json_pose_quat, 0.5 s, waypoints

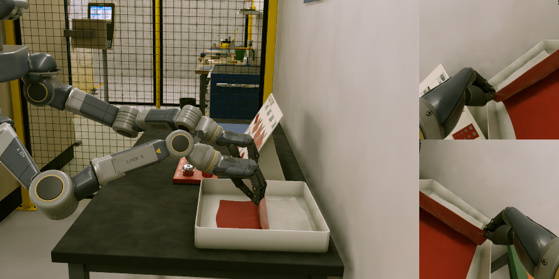R 773 -199 121, 43 2 -90, 90 3 43, 0, tips 15 44 125, 23 52 126, 4 51 125, -13 47 122, -27 49 109. L 776 20 120, 43 -2 -90, -90 5 -43, 0, tips 16 -42 125, 22 -51 126, 4 -48 126, -13 -47 121, -27 -49 109. Base. Camera 681 -1221 554, -2 96 -27, 100 3 2
{"right": {"position": [0.773, -0.199, 0.121], "rotation": [0.152, 0.676, 0.702, 0.162], "gripper": 0.000, "thumb": [0.015, 0.044, 0.125], "index": [0.023, 0.052, 0.126], "middle": [0.004, 0.051, 0.125], "ring": [-0.013, 0.047, 0.122], "little": [-0.027, 0.049, 0.109]}, "left": {"position": [0.776, 0.020, 0.120], "rotation": [0.154, -0.671, 0.708, -0.160], "gripper": 0.000, "thumb": [0.016, -0.042, 0.125], "index": [0.022, -0.051, 0.126], "middle": [0.004, -0.048, 0.126], "ring": [-0.013, -0.047, 0.121], "little": [-0.027, -0.049, 0.109]}, "base": [0.000, 0.000, 0.000]}

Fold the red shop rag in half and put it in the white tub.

{"right": {"position": [0.749, -0.200, 0.095], "rotation": [0.147, 0.677, 0.704, 0.154], "thumb": [0.017, 0.060, 0.119], "index": [0.021, 0.041, 0.122], "middle": [0.004, 0.047, 0.123], "little": [-0.027, 0.050, 0.109]}, "left": {"position": [0.752, 0.020, 0.095], "rotation": [0.146, -0.672, 0.709, -0.154], "thumb": [0.016, -0.058, 0.119], "index": [0.020, -0.041, 0.122], "middle": [0.005, -0.043, 0.124]}}
